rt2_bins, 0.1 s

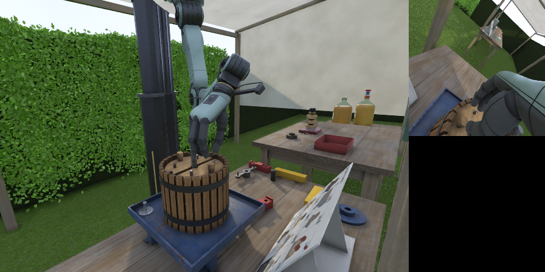R 283 -490 332, -6 1 -100, -52 -85 2, 30, tips 20 31 148, 30 81 150, 9 81 150, -13 49 79. Base. Camera 412 -1020 519, -25 93 -26, 97 25 -3

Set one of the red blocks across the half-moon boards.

0 128 128 131 128 128 128 188 128 128 128 128 128 128 128 128 128 128 128 128 128 128 128
